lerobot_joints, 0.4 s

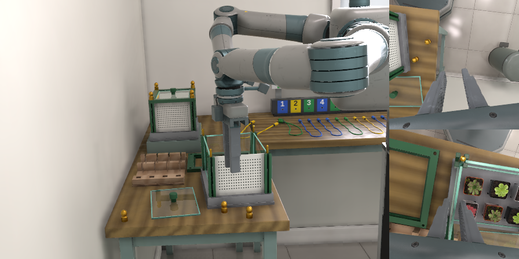R joints 101 20 -114 120 -91 67 -93, 465 -43 140, -1 0 -100, -21 98 0, 20. L joints 94 76 -97 132 -91 87 -102, 422 388 194, 0 -1 -100, -38 93 -1, 33. Torso joints 785. Base. Camera 334 1522 586, 15 -96 -25, -99 -14 -5
{"right_j1.pos": 100.7, "right_j2.pos": 19.7, "right_j3.pos": -114.3, "right_j4.pos": 120.4, "right_j5.pos": -91.3, "right_j6.pos": 67.0, "right_j7.pos": -93.1, "right_grip.pos": 16, "left_j1.pos": 93.6, "left_j2.pos": 76.4, "left_j3.pos": -96.7, "left_j4.pos": 132.3, "left_j5.pos": -91.5, "left_j6.pos": 86.7, "left_j7.pos": -101.8, "left_grip.pos": 26, "t1.pos": 785.4, "forward.pos": 0.0, "left.pos": 0.0, "turn_left.pos": 0.0}

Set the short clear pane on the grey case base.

{"right_j1.pos": 103.6, "right_j2.pos": 21.3, "right_j3.pos": -112.8, "right_j4.pos": 127.8, "right_j5.pos": -92.2, "right_j6.pos": 67.7, "right_j7.pos": -87.2, "right_grip.pos": 16, "left_j1.pos": 93.6, "left_j2.pos": 76.4, "left_j3.pos": -96.7, "left_j4.pos": 132.3, "left_j5.pos": -91.5, "left_j6.pos": 86.7, "left_j7.pos": -101.7, "left_grip.pos": 26, "t1.pos": 785.4, "forward.pos": 0.0, "left.pos": 0.1, "turn_left.pos": 0.0}
